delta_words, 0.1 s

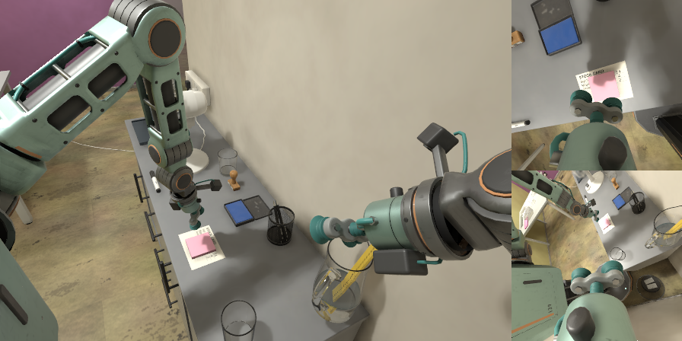R 104 264 243, -50 71 50, 86 42 27, 40. L -147 616 609, 17 96 20, -7 22 -97, 40. Camera 1541, 2 59 81, 100 -3 0

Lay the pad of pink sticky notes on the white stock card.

done
